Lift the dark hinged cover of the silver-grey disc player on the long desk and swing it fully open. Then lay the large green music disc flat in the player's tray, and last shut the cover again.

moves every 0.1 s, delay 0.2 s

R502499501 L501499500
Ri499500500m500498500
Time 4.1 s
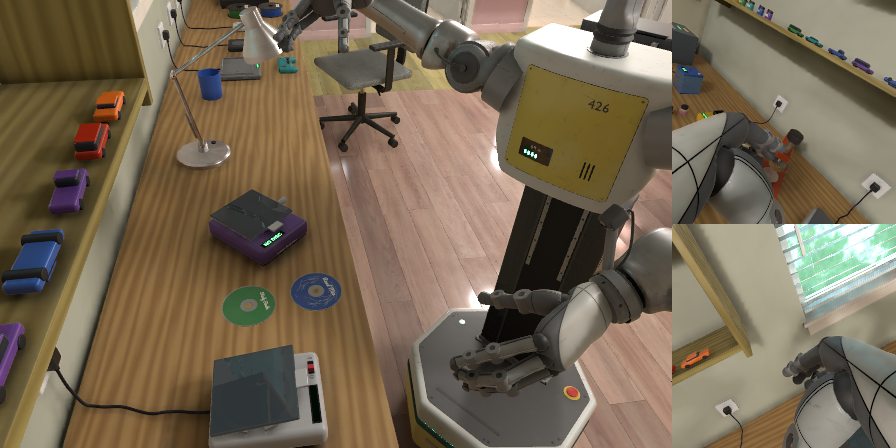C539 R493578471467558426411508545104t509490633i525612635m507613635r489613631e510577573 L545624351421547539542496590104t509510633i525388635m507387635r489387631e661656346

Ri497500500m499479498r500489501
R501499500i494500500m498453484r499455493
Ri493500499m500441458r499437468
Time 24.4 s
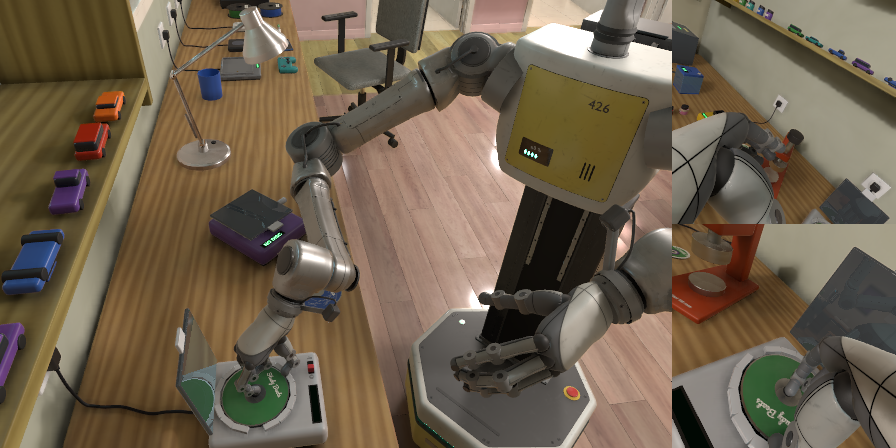C539 R474700382510599492417503444028t515520622i517580624m507548568r489546561e493644491 L545624351421547539543496590104t509510633i525388635m507387635r489387631e662656346

Rm500499506r500499505
Ri499502500m500500504r500499503
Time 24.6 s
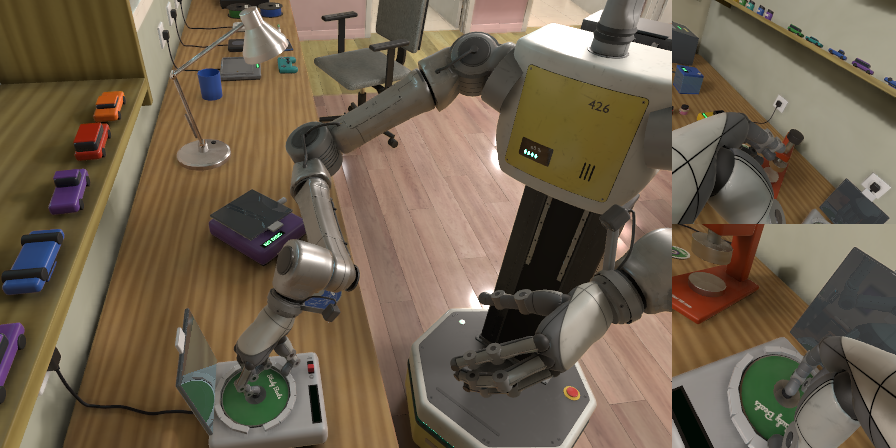C539 R474700382510599492417503444030t514518623i517581624m507548569r489546561e493644491 L545624351421547539543496590104t509510633i525388635m507387635r489387631e662656346

Ri499502500r500499501
R501499501m500500501
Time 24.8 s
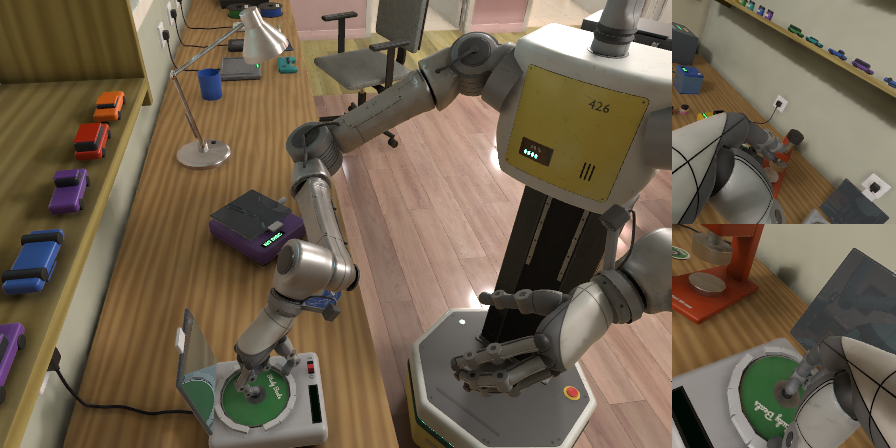C539 R474700382510599492417503444031t514518624i517583624m507548573r489545566e493644491 L545624351421547539543496590104t509510633i525388635m507387635r489387631e662656346

R501495501
R501491501e497492497
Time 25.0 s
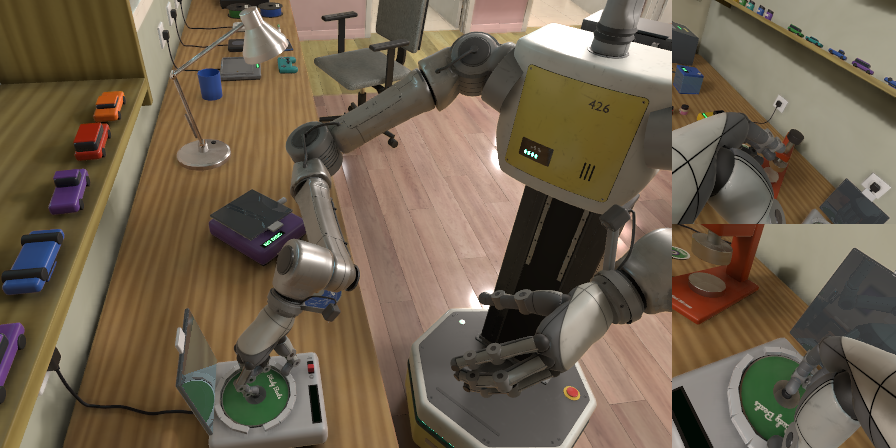C539 R474700382510599492417503444031t514518623i516583624m507547575r489544566e493644491 L545624351421547539543496590104t509510633i525388635m507387635r489387631e662656346

R503483501m500500502r500500502e495489497
R505476501i500499500m500500503r500499503
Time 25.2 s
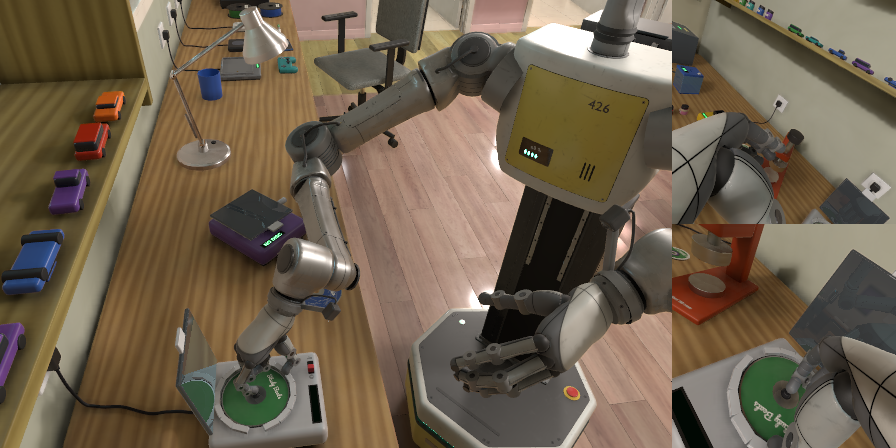C539 R474699382510599492417503444031t514518623i516585624m507547575r489544567e493644491 L545624351421547539543496590104t509510633i525388635m507387635r489387631e662656346

R505473501m500500504r500499504
R506474501
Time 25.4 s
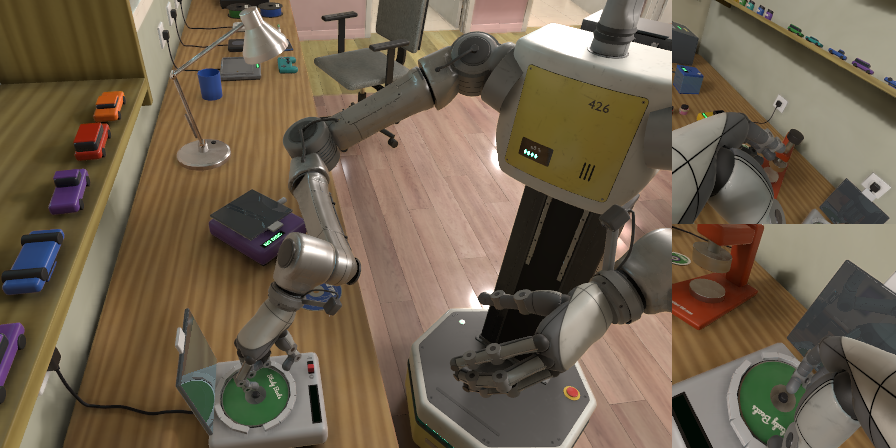C539 R475695382510599492417503444031t514518623i516585624m507547576r489544568e492642491 L545624351421547539543496590104t509510633i525388635m507387635r489387631e662656346

R506482502m500500502
R503488501
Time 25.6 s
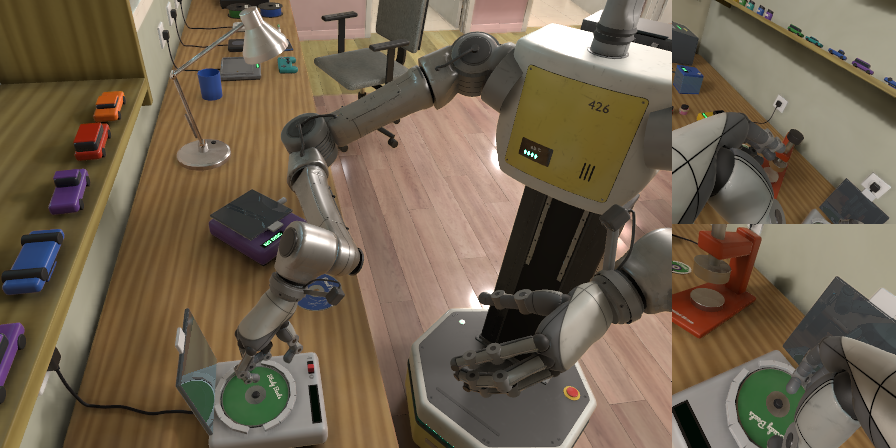C539 R476689382510599491417503444031t514518623i516584624m507547579r489543570e490639491 L545624351421547539543496590104t509510633i525388635m507387635r489387631e662656345

R501494501
hold
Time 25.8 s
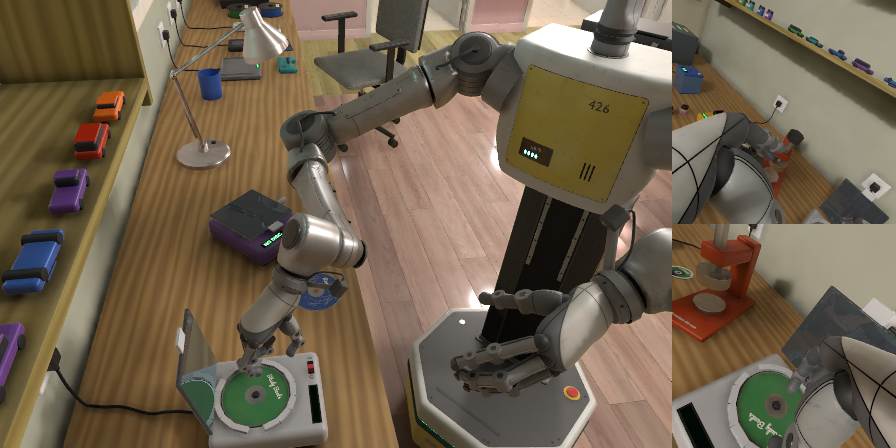C539 R477686383510599491417503444031t514518623i516584624m507547580r489543571e490638492 L545624351421547539543496590104t509510633i525388635m507387635r489387631e662656345

R501499501
hold
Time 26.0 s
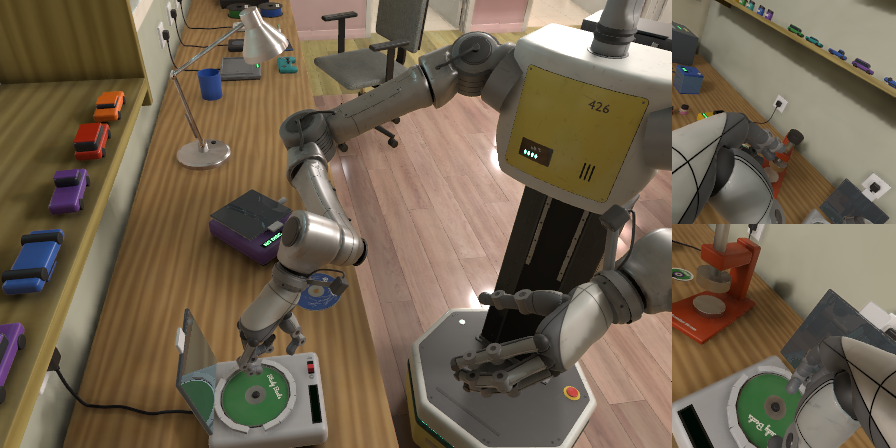C539 R477685383510599492417503444031t514518623i516584624m507547580r489543571e490637491 L545624351421547539543496590104t509510633i525388635m507387635r489387631e662656345

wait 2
R498496501499500501500t500499500
R495492500497501503500t500499501i500501501
R492485500494502505500
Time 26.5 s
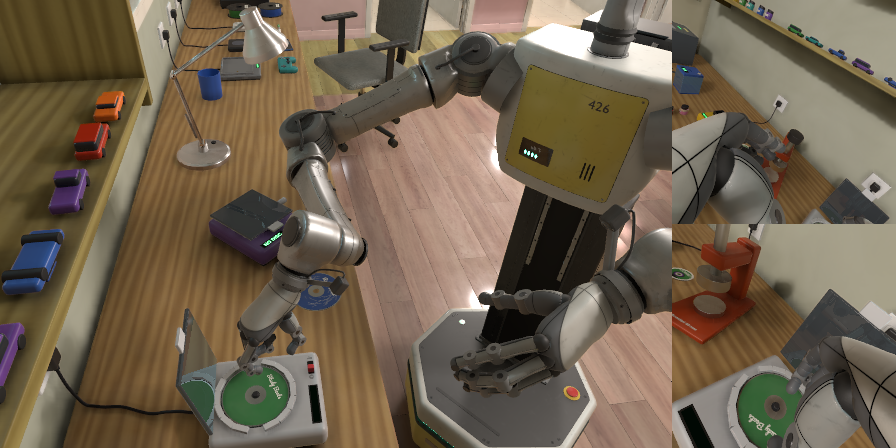C539 R477685383510599492417503444031t514518623i516584624m507547580r489543571e490637491 L545624351421547539543496590104t509510633i525388635m507387635r489387631e662656345

R488479500491503508500t499498502i500502502
R484474499489503510500i500501501
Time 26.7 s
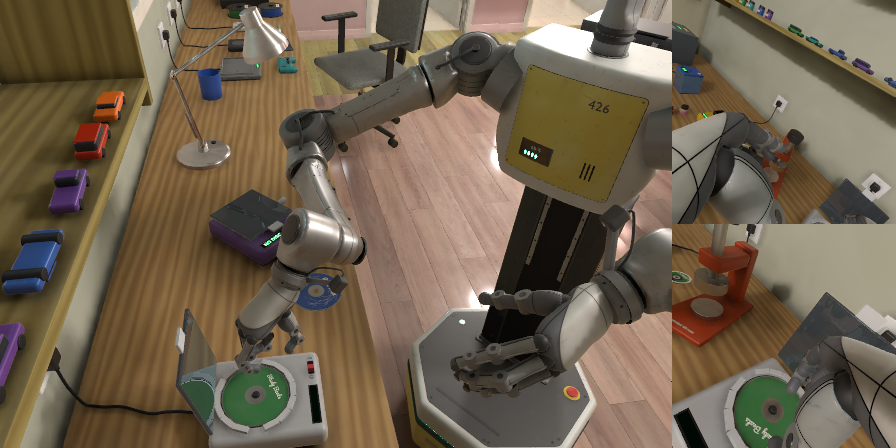C539 R475683382507599488417499445032t514517624i516584625m507547580r489543571e489637493 L545624351421547539543496590104t509510633i525388635m507387635r489387631e662656345

R481471498488504511500i500501501e499500508
R480469499487505512500t500499501i500501501e499500508
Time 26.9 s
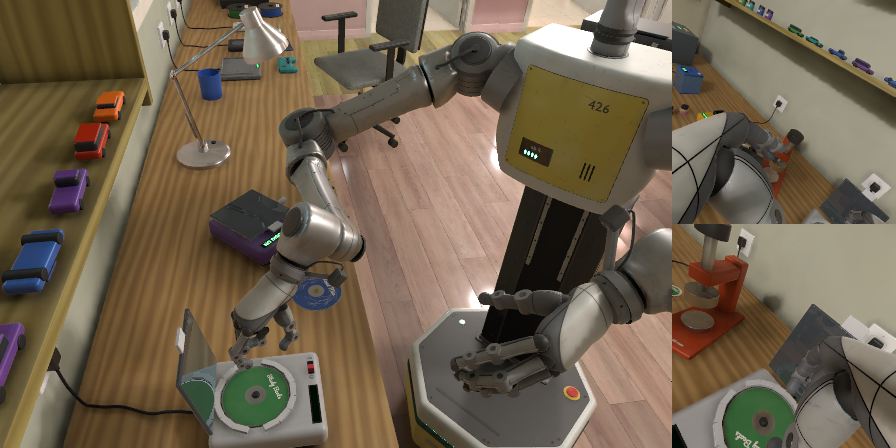C539 R473679382502599483416492446033t514517625i516585626m507547580r489543571e489637494 L545624351421547539543496590104t509510633i525388635m507387635r489387631e662656345

R481469498486505512500t500499501e500503507
R481470498486504512500t499498502i500501502
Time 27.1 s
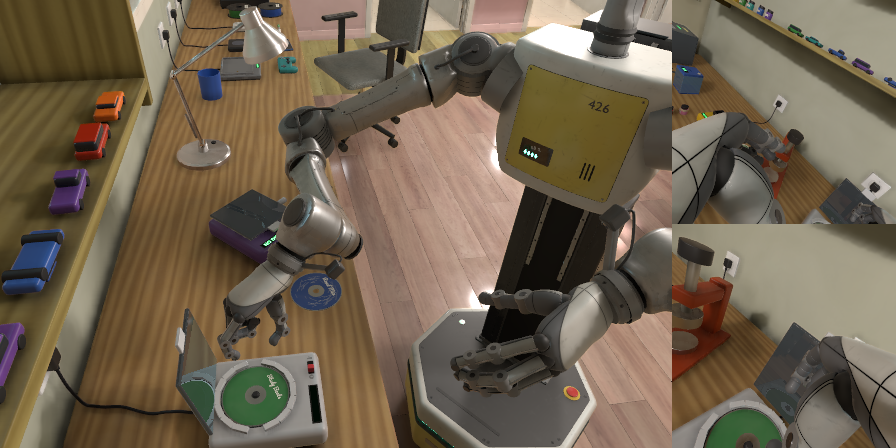C539 R468673381493597475416481450034t514516626i516586626m507547580r489543571e489637496 L545624351421547539543496590104t509510633i525388635m507387635r489387631e662656346

R479471498487504511500t500498501
R472479497489504510500i500501502
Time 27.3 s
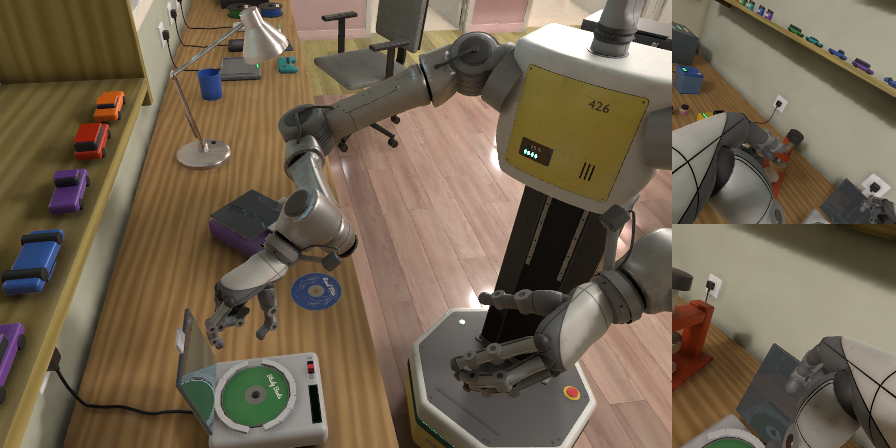C539 R463666380483592466416468456035t514515626i516587627m507547580r489543571e489637498 L545624351421547539543496590104t509510633i525388635m507387635r489387631e662656346

R465489496491503508500i500501501
R467504496e503505496
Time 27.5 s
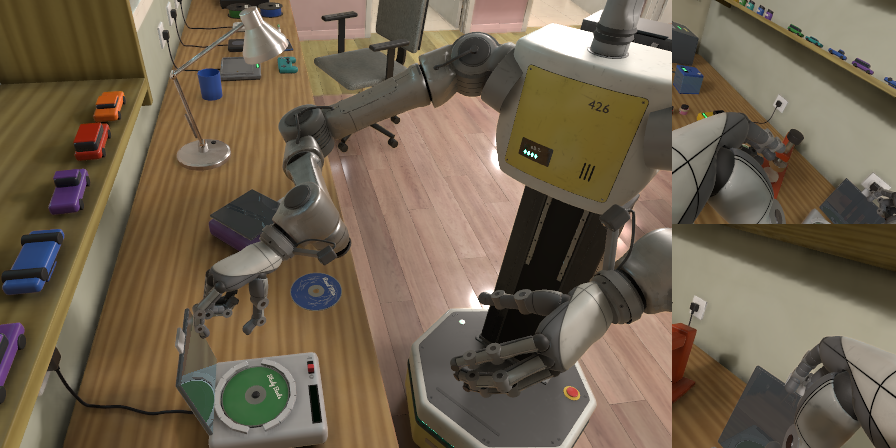C539 R458659379475587458418457461037t513514627i516587628m507547580r489543571e489638499 L545624351421547539543496590104t509510633i525388635m507387635r489387631e662656345

R476518497498501502500t500499501e504507495
R497523500e506512497
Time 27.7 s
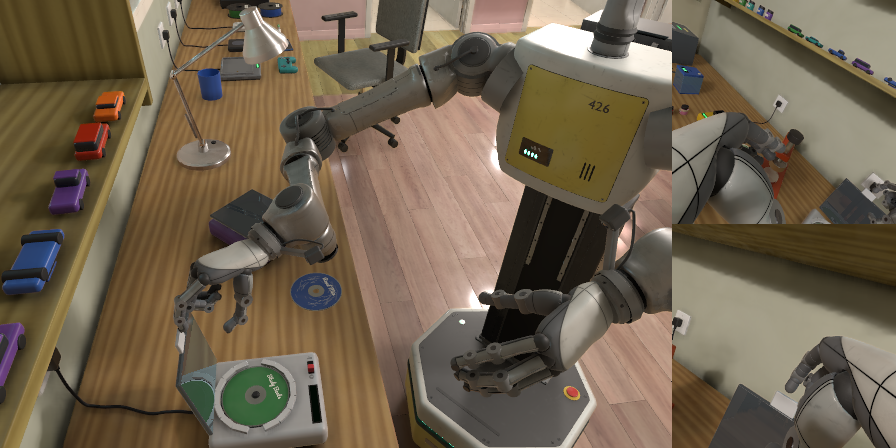C539 R450656378468582453420450466038t513514627i516588629m507547580r489543571e489639499 L545624351421547539542496590104t509510633i525388635m507387635r489387631e662656345

R519521504501501501500
R535510505502502501500
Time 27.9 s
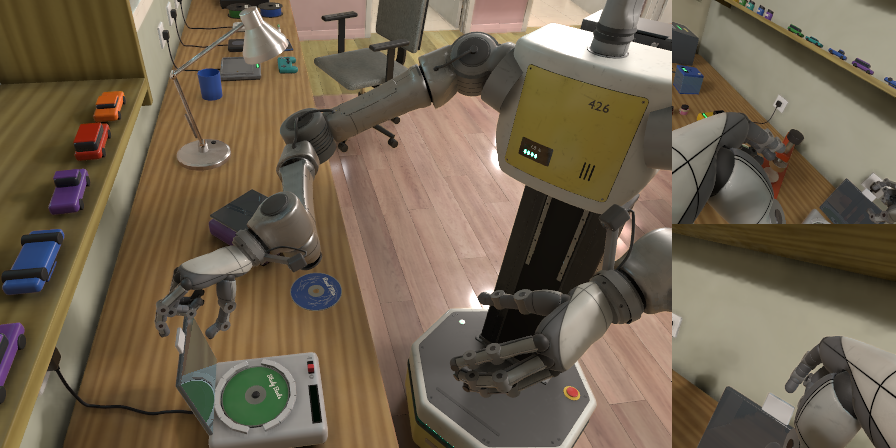C539 R444660377467581452421449467038t513514627i516588629m507547580r489543571e490640498 L545624351421548539542496590104t509510633i525388635m507387635r489387631e662656346

R543502505503502501500
R546503505505502500500e505508493
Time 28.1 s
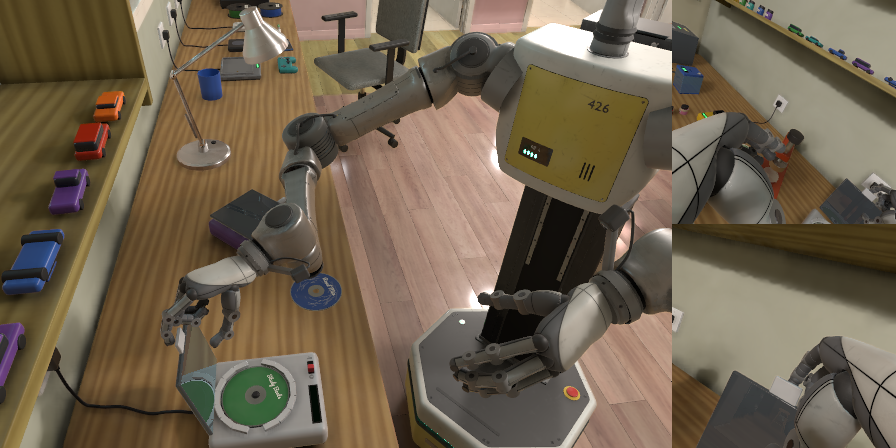C539 R448665378466581453421448468039t513513628i516588629m507547580r489543571e491643499 L545624351421548539543496590104t509510633i525388635m507387635r489387631e662656346

R546507505506503500500t500502499e506509490
R544513505506503500500t501505499i501495500m500500499e509513487
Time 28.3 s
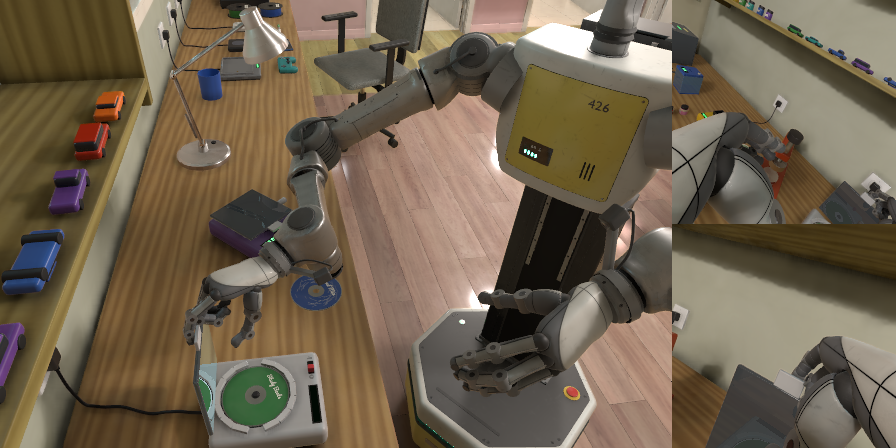C539 R457665379465582455421448468039t513513628i516589629m507547580r489543571e493646499 L545624351421547539543496590104t509510633i525388635m507387635r489387631e662656346

R542519504506503500500t500508499i501491499m500500497r500500497e511516487
R539525504505502500500t500511498i501488498m500500496e513517487
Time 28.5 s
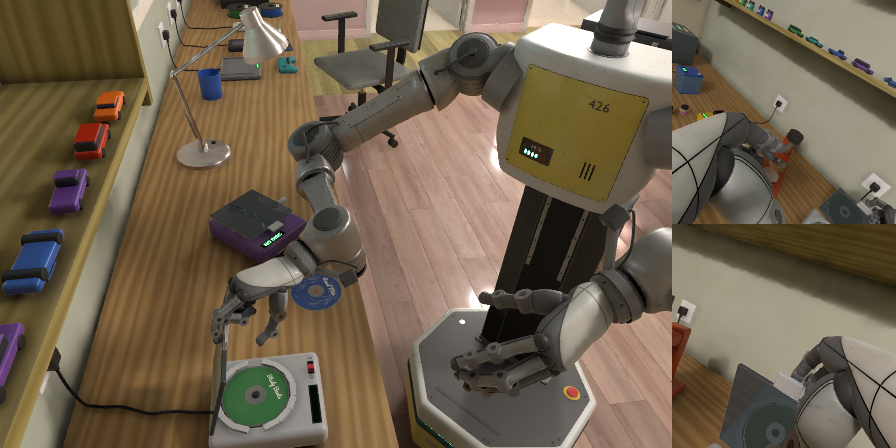C539 R467667380464584459420449468039t513513628i516589629m507547580r489543571e494648497 L545624351421547539543496590104t509510633i525388635m507387635r489387631e662656346

R535529504505502500500t500507499i501493499r500500497e515518488
R530533503505502499500t500506499i501494499m500500497r500500497e516519489
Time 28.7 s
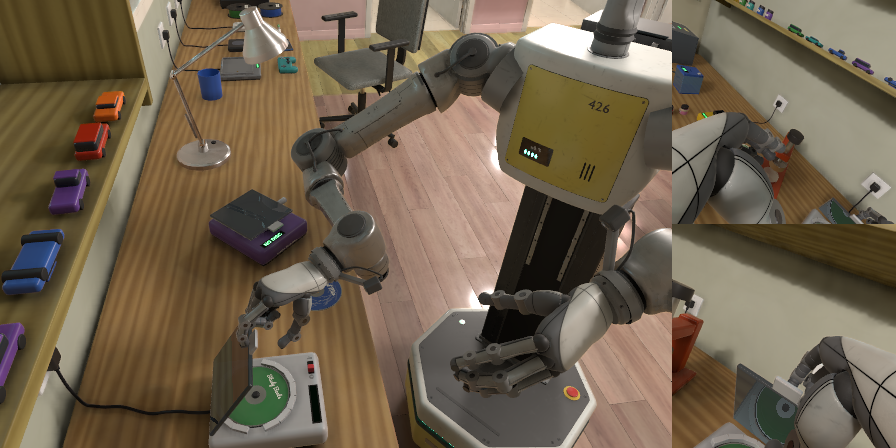C539 R476671381463585463419451468033t514517627i516585629m507547579r489543570e496652494 L545624351421547539543496590104t509510633i525388635m507387635r489387631e662656345

R525537503506502499500t499501500i500499500m500500497r500500497e516519490
R519537502505502499500t499503499i500497499m500500497r500500497e515517491
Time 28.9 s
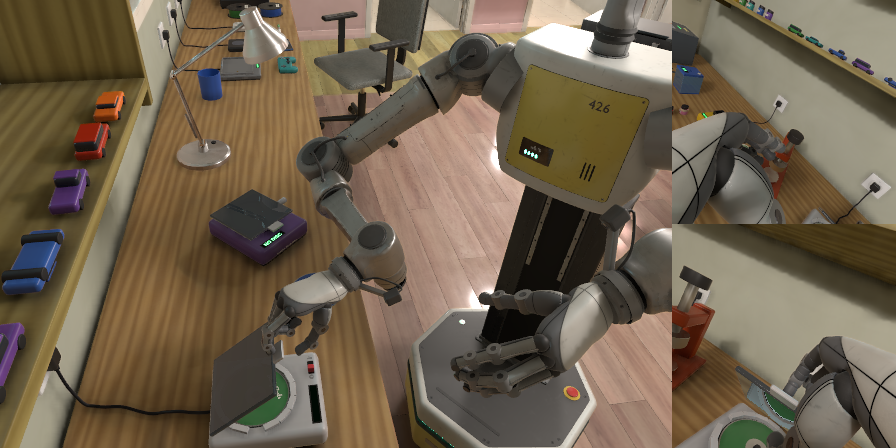C539 R483678382462586466419452467023t515524626i517578628m507547576r489543568e499656492 L545624351421547539543496590104t509510633i525388635m507387635r489387631e662656346

R514535502504502499500t499492498i499510499m500500506r500500505e513514493
R510529502504502499500i499509499e511511494
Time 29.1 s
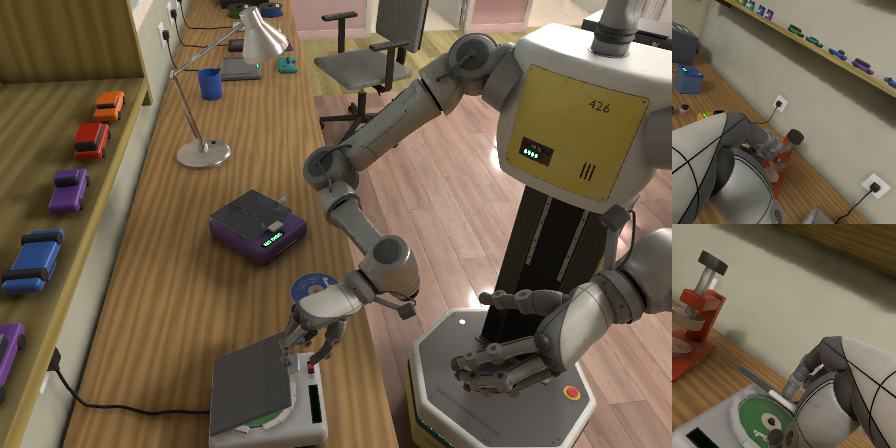C539 R489686382462588471418454466021t515525626i517576628m507547575r489543566e503660490 L545624351421547539543496590104t509510633i525388635m507387635r489387631e662656346

R507522502503501499500t499498498i500504499m500500505r500501504e508508495
R503516501t500498499i500502499m500500502r500501502
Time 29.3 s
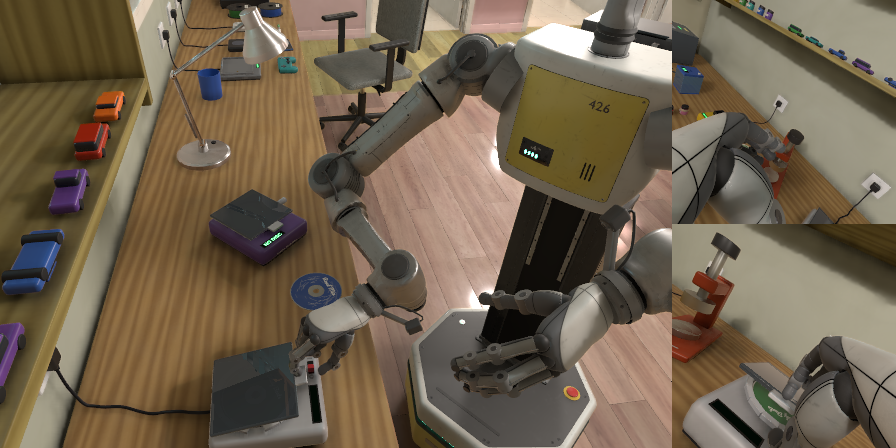C539 R492694383462589474417455466021t515525625i517577627m507547574r489543566e506663489 L545624351421547539542496590104t509510633i525388635m507387635r489387631e662656346

R501513501t500501500i500499500r500500501
R501514501t500503499i501493499m500500498r500500499
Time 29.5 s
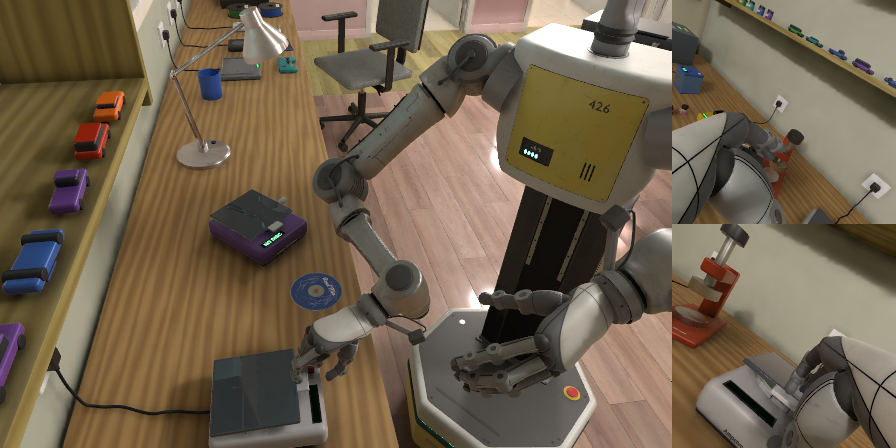C539 R494699383463590476417456466031t514519624i516585627m507547580r489543570e508665488 L545624351421547539542496590104t509510633i525388635m507387635r489387631e662656345

R500516501501500499500t500508498i501488499m500500496r500500497
R499516501t500506498i501488499
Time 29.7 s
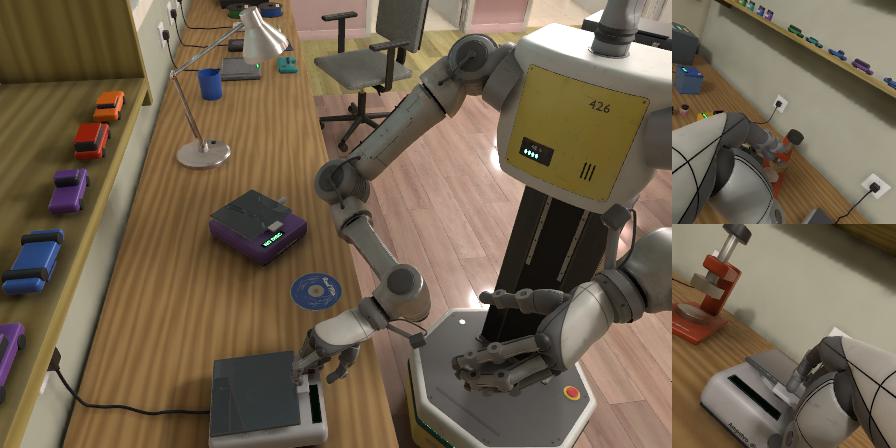C539 R494701383462589476417456466032t514519624i516587625m507547580r489544571e508666488 L545624351421547539543496590104t509510633i525388635m507387635r489387631e662656345

R499516502t500503499m500500497r500500497
R499516502t499493501i501494500m500500503r500500503
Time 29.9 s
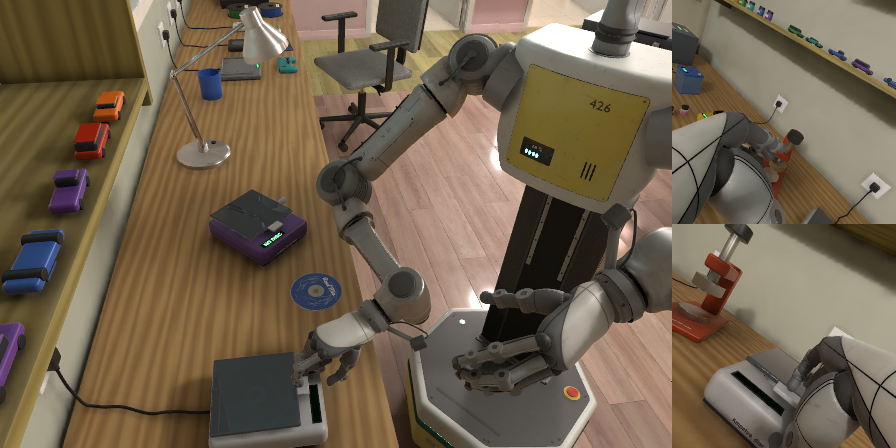C539 R494702383461589476417455467029t515523623i516588625m507547578r489544569e509667488 L545624351421547539543496590104t509510633i525388635m507387635r489387631e662656346

Ri501492500
Ri502490501
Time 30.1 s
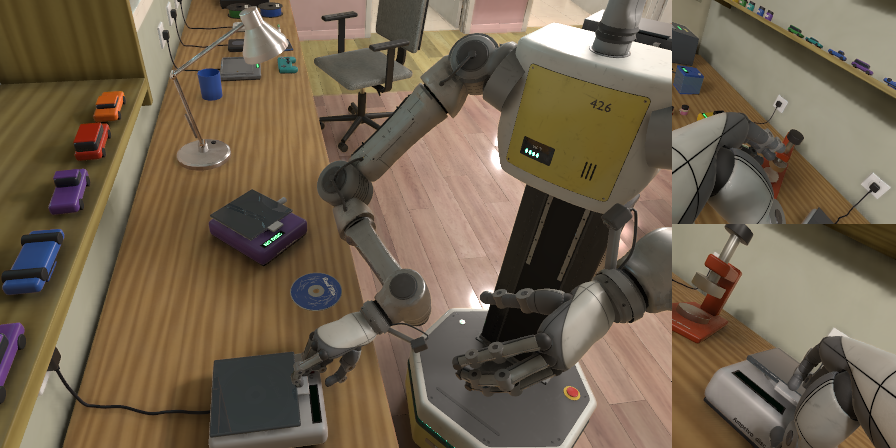C539 R494702383460588475418453467026t516526622i515590624m507547576r489544568e509667488 L546624351421547539543496590104t509510633i525388635m507387635r489387631e661656346

Ri502487502r500500501
R498512501t500499500i502485502
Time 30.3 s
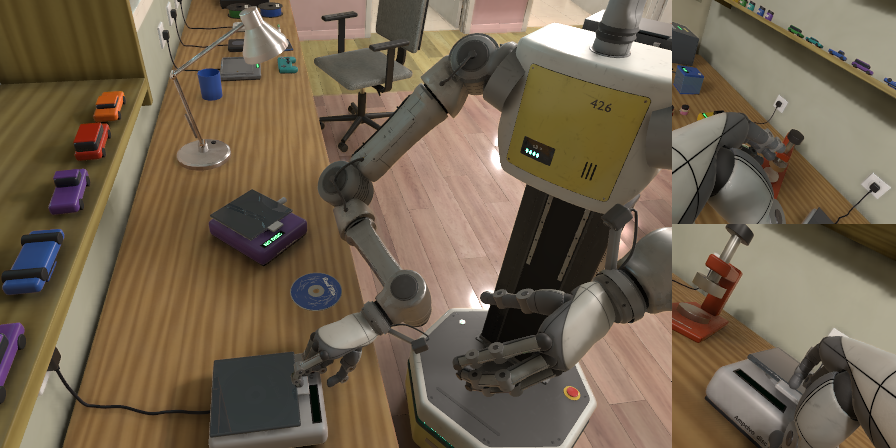C539 R495703383460588475418453467032t515521623i515592623m507547579r489544570e510668488 L546624351421547539542496590104t509510633i525388635m507387635r489387631e661656346

R498507501i502484502
R500500502t500498501i502484503
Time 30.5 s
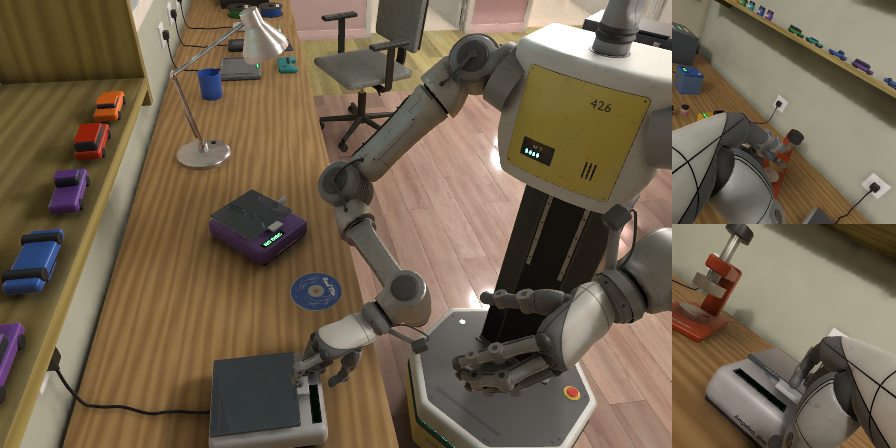C539 R495703383459588475418453467034t514519623i516591623m507547580r489544571e510668488 L545624351421547539543496590104t509510633i525388635m507387635r489387631e661656346

R503487502i502484502e495493499
R508473502501499497500t499497502i501486502e493490497
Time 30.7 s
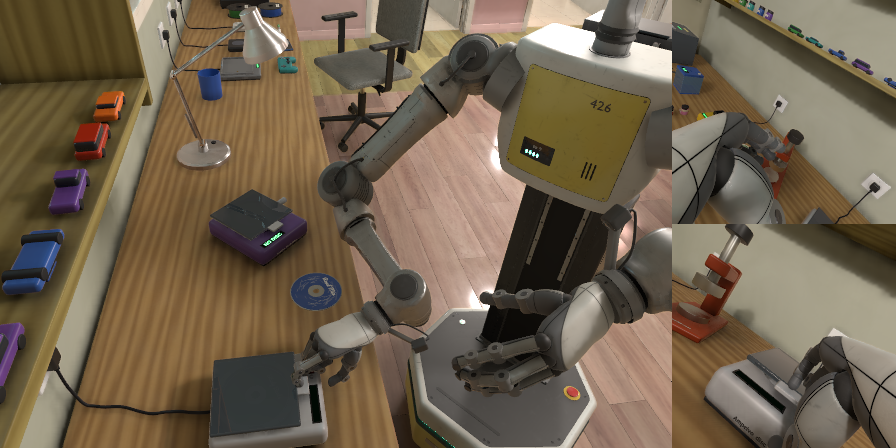C539 R494702383460588476418454467034t514518623i516589624m507547580r489544571e510668488 L545624351421547539543496590104t509510633i525388635m507387635r489387631e661656346

R516460504497498499500t499495505i501499506e494491498
R524457506495498500500t499498505i499503499e496495499
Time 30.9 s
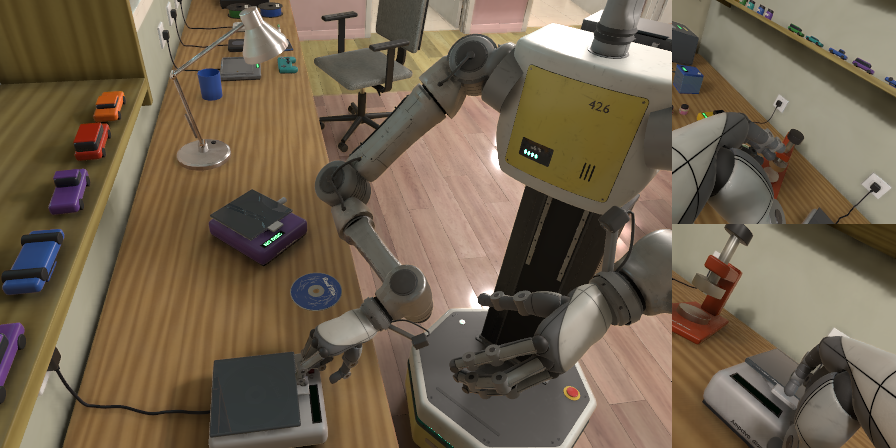C539 R495699383462589476417456466029t514517624i517577626m507547580r489544571e509667488 L545624350421547539543496590104t509510633i525388635m507387635r489387631e661656346

R525460506494497500500t500502498i499507497e498497497
R523467505494497501500t500500499i499510500e499498497
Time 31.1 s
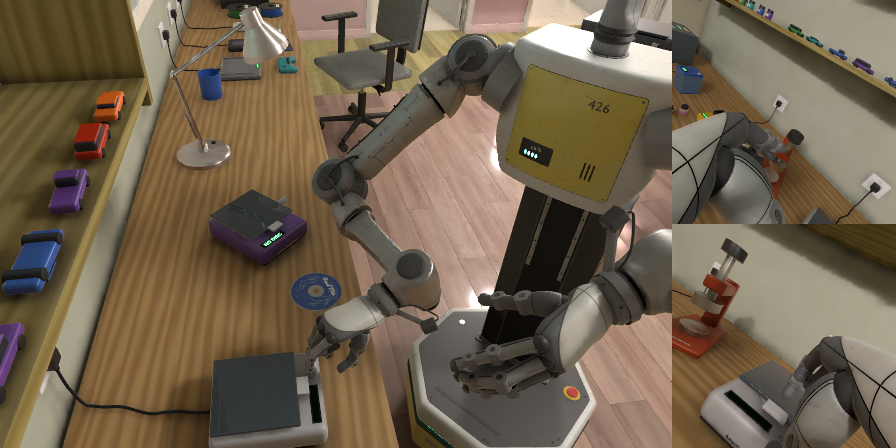C539 R500690384462589473418455466033t513514627i517578630m507547580r489544571e507665488 L545624351421547539543496590104t509510633i525388635m507387635r489387631e662656346

R517476503495498501500t499493504i500512507e500498497
R511486502497499500500t498491508i500513509
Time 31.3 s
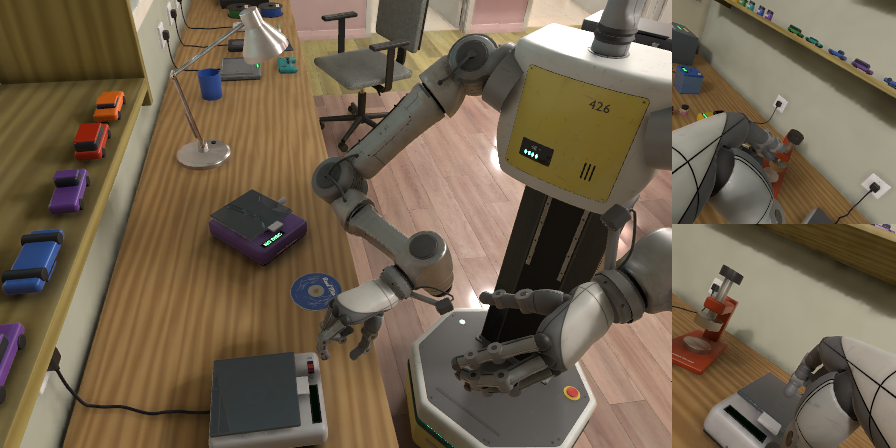C539 R505682385463587468418453466032t514516627i516581626m507547580r489544571e507664488 L545624351421547539543496590104t509510633i525388635m507387635r489387631e662656345

R505493502t498491505i500512505
Rt498491502i500511502
